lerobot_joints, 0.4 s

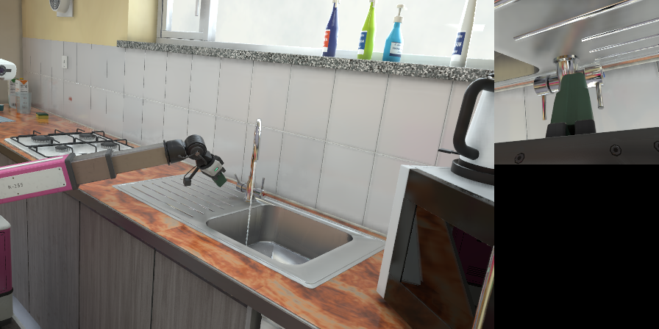R joints -56 105 104 161 17 -66 -25, 400 766 984, 12 66 -75, -98 18 0, 0. Camera 1486 -306 1430, -65 72 -24, 72 68 10
{"j1.pos": -55.8, "j2.pos": 104.5, "j3.pos": 104.4, "j4.pos": 161.1, "j5.pos": 17.3, "j6.pos": -66.2, "j7.pos": -25.2, "grip.pos": 0}

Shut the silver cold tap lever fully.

{"j1.pos": -58.2, "j2.pos": 102.6, "j3.pos": 116.9, "j4.pos": 172.7, "j5.pos": 17.4, "j6.pos": -60.6, "j7.pos": -24.0, "grip.pos": 0}
